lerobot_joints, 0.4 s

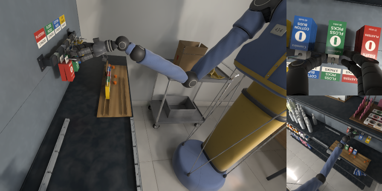R joints 30 0 4 88 6 -43 -100, 1113 -317 261, 96 -13 -26, 11 99 -7, 49, tips 0 -36 176, 15 37 179, -15 33 177. Torso joints 939. Base. Camera 974 444 583, -29 -73 -63, -96 25 14
{"j1.pos": 29.9, "j2.pos": -0.5, "j3.pos": 4.3, "j4.pos": 88.3, "j5.pos": 6.3, "j6.pos": -42.5, "j7.pos": -100.1, "grip.pos": 32, "thumb_x.pos": 0.0, "thumb_y.pos": -36.2, "thumb_z.pos": 176.5, "index_x.pos": 15.2, "index_y.pos": 37.2, "index_z.pos": 178.6, "middle_x.pos": -15.2, "middle_y.pos": 32.6, "middle_z.pos": 177.3, "t1.pos": 939.3, "forward.pos": 0.0, "left.pos": 0.0, "turn_left.pos": 0.0}

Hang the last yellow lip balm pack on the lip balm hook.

{"j1.pos": 28.8, "j2.pos": -0.5, "j3.pos": 4.1, "j4.pos": 90.0, "j5.pos": 6.5, "j6.pos": -43.2, "j7.pos": -100.1, "grip.pos": 35, "thumb_x.pos": 0.0, "thumb_y.pos": -38.8, "thumb_z.pos": 176.4, "index_x.pos": 15.2, "index_y.pos": 38.0, "index_z.pos": 178.6, "middle_x.pos": -15.2, "middle_y.pos": 37.7, "middle_z.pos": 177.7, "t1.pos": 939.2, "forward.pos": 0.0, "left.pos": -0.1, "turn_left.pos": 0.0}
